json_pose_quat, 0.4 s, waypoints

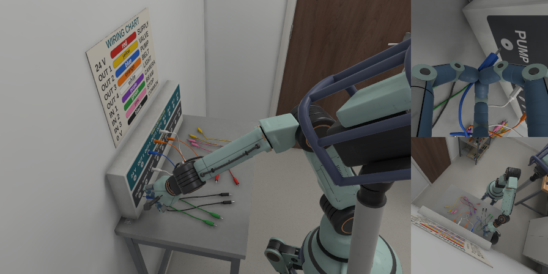R 559 228 74, 62 -7 -78, 55 -68 49, 2, tips 0 -9 132, 7 3 129, -6 7 133. Base. Camera 131 664 829, 35 -68 -64, -89 -45 -2
{"arm": {"position": [0.559, 0.228, 0.074], "rotation": [0.161, 0.868, 0.369, 0.289], "gripper": 0.002, "thumb": [0.000, -0.009, 0.132], "index": [0.007, 0.003, 0.129], "middle": [-0.006, 0.007, 0.133]}, "base": [0.000, 0.000, 0.000]}

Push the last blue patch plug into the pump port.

{"arm": {"position": [0.566, 0.235, 0.077], "rotation": [0.174, 0.887, 0.325, 0.280], "gripper": 0.000, "thumb": [0.000, -0.005, 0.130], "index": [0.006, 0.003, 0.128], "middle": [0.000, 0.000, 0.127]}}
